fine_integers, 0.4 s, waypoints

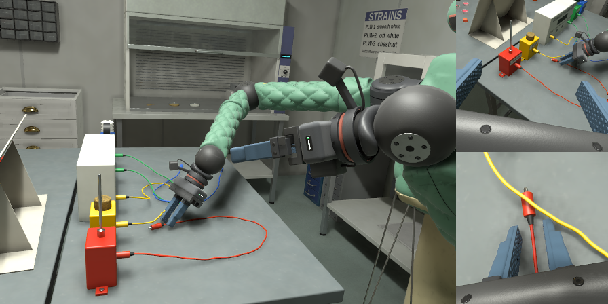R 774 -439 18, 64 3 -76, 5 -100 0, 26. L 861 25 363, 20 -91 -37, -98 -19 -7, 110. Camera 1222 410 512, -58 -76 -28, -81 58 7
77410,-43866,1814,-29337,-759,-10729,2604,86083,2491,36252,16262,-14164,11785,11000

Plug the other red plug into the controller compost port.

80613,-43786,1823,-29340,-738,-10741,2604,86069,2469,36248,16248,-14161,11800,11000
